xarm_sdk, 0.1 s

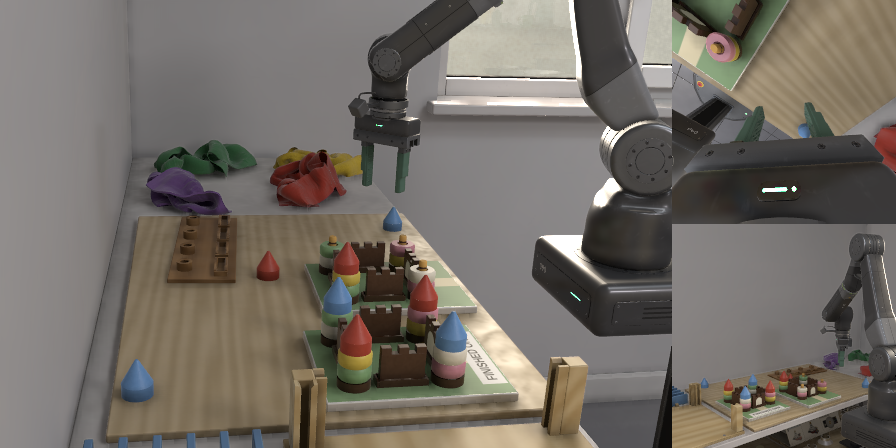R 441 -192 963, 0 1 -100, 71 -70 0, 58. Base. Camera 796 1190 1339, -18 -93 -31, -98 18 4
arm.set_servo_cartesian([441.5, -191.5, 962.5, -179.7, -0.2, 45.3])
arm.set_gripper_position(449)
base.move(0.0, 0.0, 0.0)

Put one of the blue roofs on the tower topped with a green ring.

arm.set_servo_cartesian([420.2, -238.9, 949.0, -179.9, 0.1, 45.3])
